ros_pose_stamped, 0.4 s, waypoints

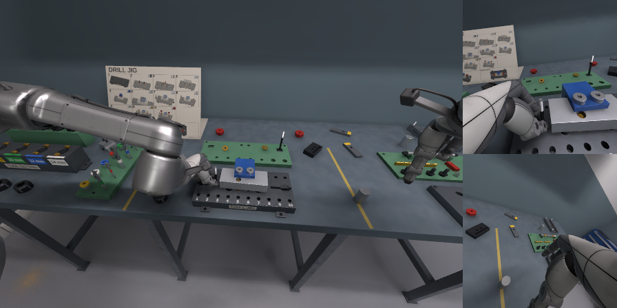R 464 -378 191, 0 0 -100, 71 -70 0, 72, tips 9 -9 133, 16 112 134, 7 47 80, -11 43 71. L 499 90 48, 15 -45 -88, -97 -24 -4, 0, tips 17 -40 134, 17 -59 136, 7 -48 69, -11 -46 61. Base. Head 5 40. Camera 138 6 465, 76 7 -65, 9 -100 0
right_pose: {position: {x: 0.4644, y: -0.3784, z: 0.1908}, orientation: {x: 0.923, y: 0.384, z: 0.000, w: 0.001}}
right_gripper: {position: 0.0719}
right_thumb: {thumb_x: 0.0089, thumb_y: -0.0088, thumb_z: 0.1332}
right_index: {index_x: 0.0163, index_y: 0.1119, index_z: 0.1344}
right_middle: {middle_x: 0.0071, middle_y: 0.0468, middle_z: 0.0804}
right_ring: {ring_x: -0.0110, ring_y: 0.0433, ring_z: 0.0709}
left_pose: {position: {x: 0.4989, y: 0.0904, z: 0.0478}, orientation: {x: 0.762, y: -0.600, z: 0.202, w: 0.135}}
left_gripper: {position: 0.0000}
left_thumb: {thumb_x: 0.0167, thumb_y: -0.0395, thumb_z: 0.1343}
left_index: {index_x: 0.0174, index_y: -0.0594, index_z: 0.1359}
left_middle: {middle_x: 0.0069, middle_y: -0.0484, middle_z: 0.0689}
left_ring: {ring_x: -0.0109, ring_y: -0.0462, ring_z: 0.0608}
base: {forward: 0.0000, left: 0.0000, turn_left: 0.000}
head: {pan: 0.086, tilt: 0.699}

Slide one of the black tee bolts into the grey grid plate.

right_pose: {position: {x: 0.5268, y: -0.3178, z: 0.1805}, orientation: {x: 0.892, y: 0.452, z: 0.020, w: -0.009}}
right_gripper: {position: 0.0474}
right_thumb: {thumb_x: 0.0122, thumb_y: 0.0093, thumb_z: 0.1341}
right_index: {index_x: 0.0164, index_y: 0.0948, index_z: 0.1356}
right_middle: {middle_x: 0.0071, middle_y: 0.0468, middle_z: 0.0805}
right_ring: {ring_x: -0.0110, ring_y: 0.0433, ring_z: 0.0710}
left_pose: {position: {x: 0.4995, y: 0.0902, z: 0.0475}, orientation: {x: 0.762, y: -0.600, z: 0.202, w: 0.135}}
left_gripper: {position: 0.0002}
left_thumb: {thumb_x: 0.0167, thumb_y: -0.0385, thumb_z: 0.1343}
left_index: {index_x: 0.0173, index_y: -0.0614, index_z: 0.1363}
left_middle: {middle_x: 0.0068, middle_y: -0.0484, middle_z: 0.0688}
left_ring: {ring_x: -0.0109, ring_y: -0.0462, ring_z: 0.0607}
